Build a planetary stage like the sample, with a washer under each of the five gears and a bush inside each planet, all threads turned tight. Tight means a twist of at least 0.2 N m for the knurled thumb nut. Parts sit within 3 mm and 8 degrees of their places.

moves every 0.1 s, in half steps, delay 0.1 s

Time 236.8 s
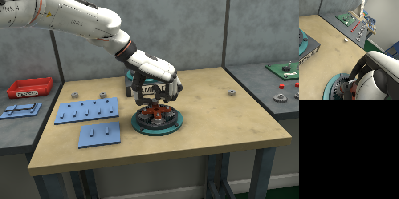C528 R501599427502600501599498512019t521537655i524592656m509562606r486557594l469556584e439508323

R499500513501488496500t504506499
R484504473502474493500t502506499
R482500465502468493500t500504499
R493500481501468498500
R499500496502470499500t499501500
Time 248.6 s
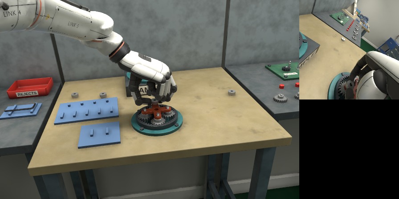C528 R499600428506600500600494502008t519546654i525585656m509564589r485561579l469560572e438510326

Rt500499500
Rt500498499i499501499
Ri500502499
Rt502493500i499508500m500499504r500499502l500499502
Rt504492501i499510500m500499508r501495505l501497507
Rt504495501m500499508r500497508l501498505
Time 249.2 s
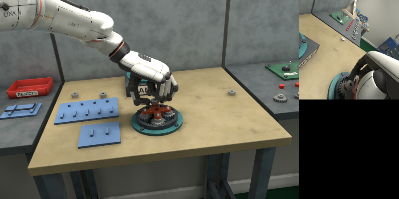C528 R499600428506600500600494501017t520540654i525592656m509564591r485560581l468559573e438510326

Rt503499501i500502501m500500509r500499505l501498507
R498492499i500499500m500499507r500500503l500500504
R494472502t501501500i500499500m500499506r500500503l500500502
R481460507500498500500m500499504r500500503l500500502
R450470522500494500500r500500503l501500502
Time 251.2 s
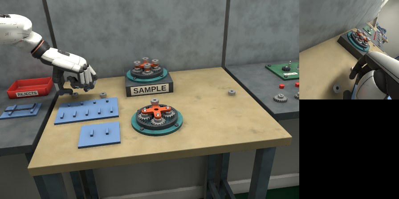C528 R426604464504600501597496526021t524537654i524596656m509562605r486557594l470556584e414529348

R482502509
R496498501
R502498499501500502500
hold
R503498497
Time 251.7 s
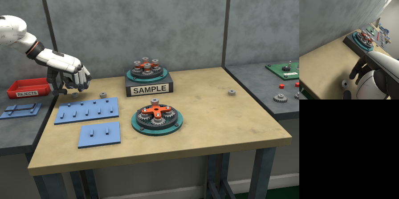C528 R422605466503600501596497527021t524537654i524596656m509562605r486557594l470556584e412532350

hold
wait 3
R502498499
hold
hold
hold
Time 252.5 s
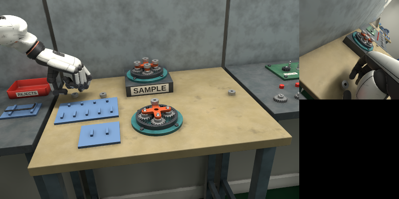C528 R422605466502600501596497527021t524537654i524596656m509562605r486557594l470556584e412532350

R502500501
R505504503
R505506505
R504506505
R502508501
R502510499
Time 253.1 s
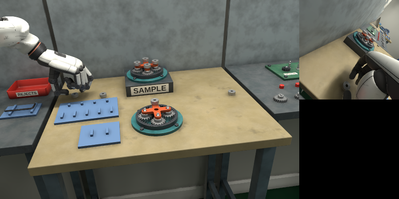C528 R423606467502600501596497527021t524537654i524596656m509562605r486557594l470556584e412533351

R501510498
R499510498
R499508498
R501506498
R501502498
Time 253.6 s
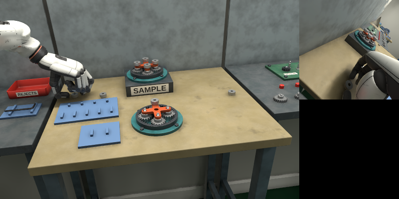C528 R423609468502600501596497527021t524537654i524596656m509562605r486557594l470556584e412534352

hold
hold
Rt501505500i501495500
hold
Ri500495500
Ri500495500
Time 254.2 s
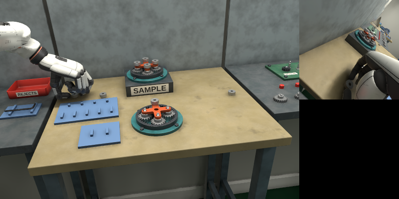C528 R423610467502600502596497527014t524541654i525592656m509562605r486557594l470556584e412534352

Rt500501500i500495500
Rt500502500i501495500
Rt500503500i501495500
Rt500501499i500498499
R501500498t501506497i501494496m500500497r500500497l501500498
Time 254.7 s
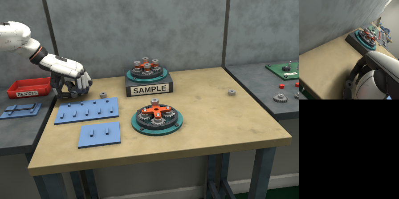C528 R423610467502600502596497527010t524543655i525586657m509562605r486557594l470556584e412534352

Rt501512495i502489494m500499495r500500496l501500496
R505490496500496500500t501514495i502488494r500500496
R514470490500490500500t501514495i502487495m500500495r500500496l501501496
R528458480500480500500t502514495m500500495r500500496l501501496
R547464466500472500500r500501496
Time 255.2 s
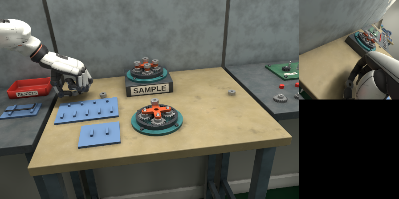C528 R426605466503600501593497536007t524545654i525585656m509561598r486557588l470557579e414528347

R561474458500466500500m500500496r500501496l500501497
R564482453502464499500m500500496r500501496l500501497
R563484451502464499500
R564486453500466500500i502486494m500501496r499501497l500501497
R566486453500464500500
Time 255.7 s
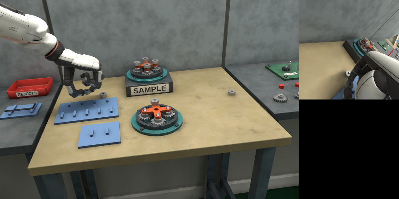C528 R443601454503600502576496564007t524545654i525585656m509562592r486558582l470558574e424510328

R566488453502464501500r499502498
R566486453502466501500m500502498l500501499
R564486455500466500500
R562486456500466500500r500502499
R559488457500468500500
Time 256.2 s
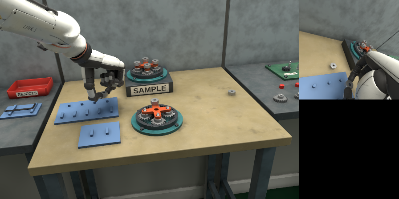C528 R458598443502600503553496585009t524545654i525585657m509564589r486560580l469560573e430503314

R553488460500470500500
R552490463500472500500
R552488463500472500500
R550490463500472500500
R549488466501472502500
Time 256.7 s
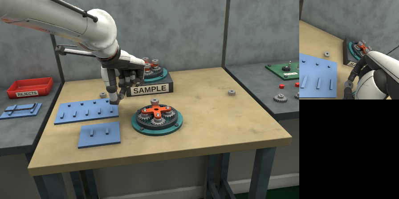C528 R474595432502600504525495597009t524545654i525585657m509564589r486561580l469560572e435500304

R550490463501472502500
R554492462500470500500
R555496460500468500500
R550504463500470500500
R541514470500472500500
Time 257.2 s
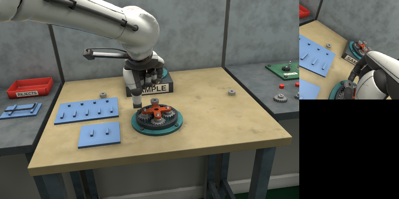C528 R488594423501600505499495600009t524545654i525585657m509564589r486561580l469560572e440501303

R524514483498482501500
R510508491
hold
hold
hold
hold
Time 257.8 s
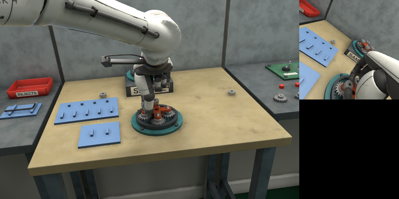C528 R492597420500600504489496599009t524545654i525585657m509564589r486561580l469560572e444502305

hold
R498498499
hold
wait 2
R498500499502500501500
R498502499504500505500
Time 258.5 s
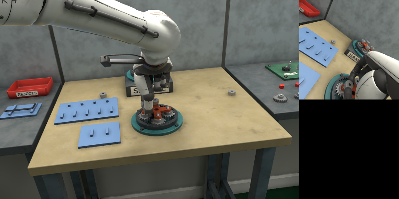C528 R492597420500600504489496599009t524545654i525585657m509564589r486561580l469560572e444502305

R499504498
R499506498
R498508499
R498508499
R499504498
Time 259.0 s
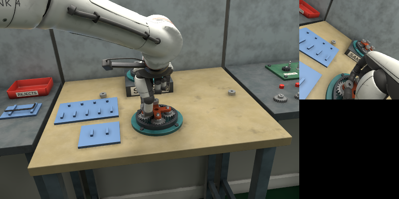C528 R492598420498600506489494599009t524545654i525585656m509564589r486561580l469560572e445502305

R499506498
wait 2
R499502498
R499496498
R499494498
hold
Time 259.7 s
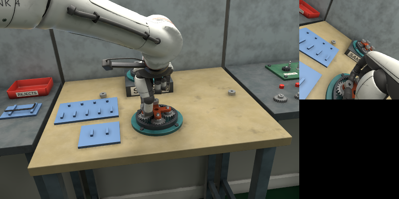C528 R492598420498600506489494599009t524545654i525585657m509564589r486561580l469560572e444502305

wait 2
Rt502512496i502488494
Rt501505499i501495498
Rt500499500i500501500
hold
Rt500498499i500501499
Rt500498499i500502499
Rt500496500i499505500m500500501r500500501l500500501
Rt500496500i499507500m500499507r500498506l500500504
Rt500499501i499504500m500499508r500498505l501497507
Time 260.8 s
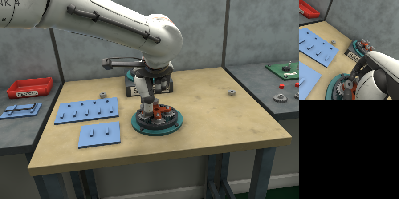C528 R492598420498600506489494599016t524540654i525590657m509564589r486561580l469560573e444502305

Rm499500508r500497509l501496508
R498498499m499500508r500498507l501497506
R485502498498500499500t500501500m500499507r500499507l500500502
R469506494495500495500m500500503r500500503l501500503
R471504479496500495500m500500503r500500502
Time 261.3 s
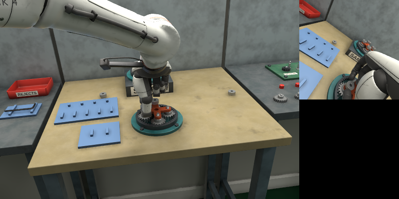C528 R490599419498600504489496599017t524540655i524593657m509562603r486557592l469556582e444502305

R484500463m500500502r500500501
R508498477
R529498507m500499502
R539500512
R546500502m500500501
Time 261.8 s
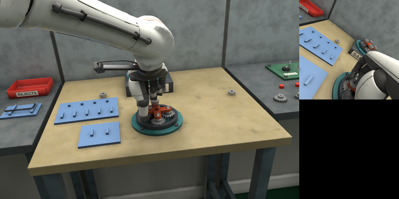C528 R490599416500600503489497599017t524540655i524595657m509562605r486557593l470556584e442501302

R531500516500500500500i501496499
R507498542
R483498536
R471498506
R458498499i499500500
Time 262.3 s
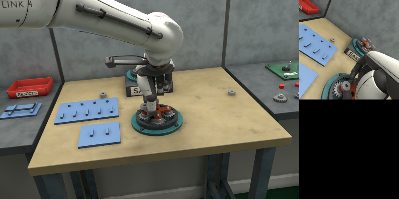C528 R492599422500600503488497599019t521537655i525592656m509562606r486557593l470556584e445503307

R452498507t503504499i499501500
R468500482t504507498
R494500441t502508498
R517500450t501503499
R531498491t499499500
